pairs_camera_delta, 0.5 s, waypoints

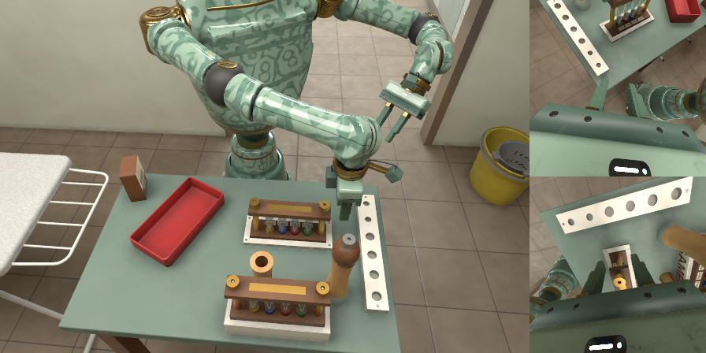R 176 65 819, 6 65 76, -9 76 -65, 46. L 302 -110 935, -47 82 32, -63 -57 53, 33. Base. Camera 808, -3 -66 -75

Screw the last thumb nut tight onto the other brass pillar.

R: position x=-36 y=-15 z=-4 rotation rx=-1.0 ry=-1.2 rz=+1.2 | L: position x=+0 y=+0 z=+0 rotation rx=+0.1 ry=-0.4 rz=+0.3 | base forward=+0 left=+0 turn_left=+0.0
